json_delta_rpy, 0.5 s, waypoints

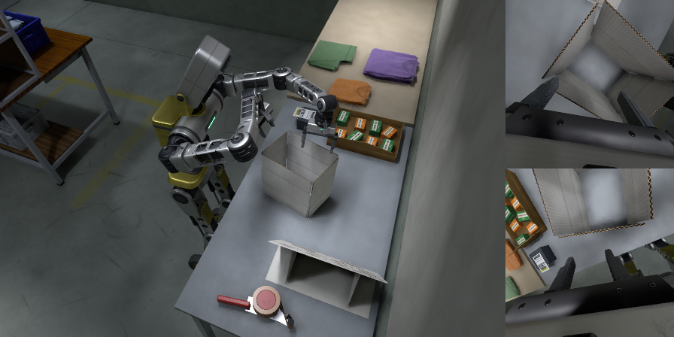R 314 123 321, 29 16 -94, -34 -90 -26, 56. L 545 78 323, -4 -20 -98, -100 -4 5, 109. Base. Camera 645 -933 1411, -23 59 -77, 95 32 -4

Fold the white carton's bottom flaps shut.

{"right": {"position": {"x": 1.5, "y": -1.3, "z": -0.4}, "rotation": {"roll": 0.3, "pitch": 0.2, "yaw": 0.1}}, "left": {"position": {"x": 37.4, "y": -34.0, "z": -4.6}, "rotation": {"roll": -3.3, "pitch": -2.8, "yaw": -23.2}, "grip": 1.00}, "base": {"forward": 0.0, "left": -0.1, "turn_left": 0.0}}
